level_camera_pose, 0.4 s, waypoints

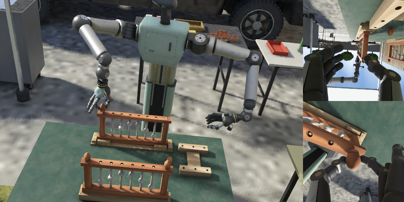R -190 1144 1539, 0 100 0, -89 0 -45, 26, tips 0 -23 145, 23 86 142, 0 20 146, -23 80 144. L 486 1255 1591, -92 38 5, -5 0 -100, 44, tips 0 32 145, 23 -30 147, 0 -30 146, -23 -30 147. Base. Camera 2199, 5 57 82, 100 -9 0
R453786635500600500411500455026t500500500i500500500m500500500r500500500 L621814648408538505495500400044t500500500i500500500m500500500r500500500 B500500500

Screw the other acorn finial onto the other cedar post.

R453788635500600500411500455011t500512496m500481493 Li500499500r500499500
